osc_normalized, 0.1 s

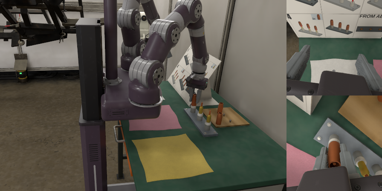R 367 58 904, 0 0 -100, 76 -65 0, 25. L 294 367 1077, 47 3 -88, -12 -99 -9, 94. Base. Camera -97 -981 1414, 17 90 -41, 99 -16 4

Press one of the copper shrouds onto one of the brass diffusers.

[0.000, -0.001, -0.009, 0.000, 0.000, 0.000, 1.00, 0.000, 0.000, 0.000, 0.000, 0.000, 0.000, -1.00, 0.000, 0.000, 0.000]
